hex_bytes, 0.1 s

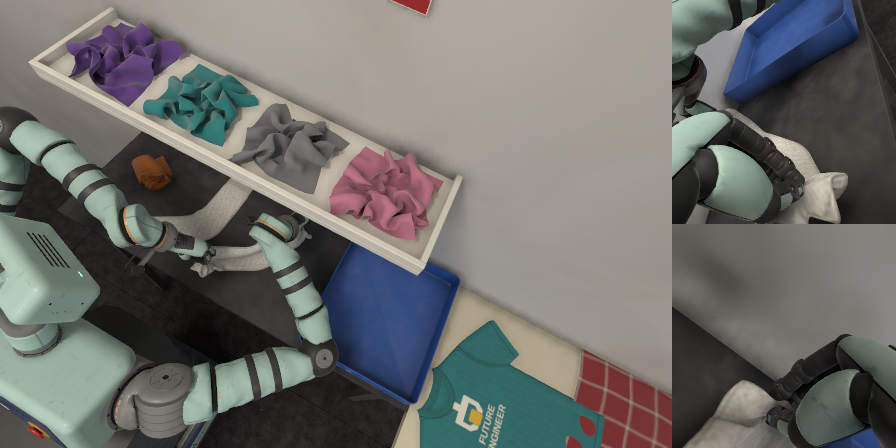R 4 889 435, 7 99 8, 64 -11 76, 0, tips 11 38 102, 18 46 105, 4 49 105. L -230 851 314, 1 100 0, -99 1 -11, 0, tips 13 -40 101, 17 -45 105, 4 -45 104. Base. Camera 1776, 10 89 45, 99 -12 0

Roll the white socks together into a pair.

87582376B7C580D779FFF8018127F97F77E97FC8008008007D98617EF800800800FFD800800800800800800800800800800800800
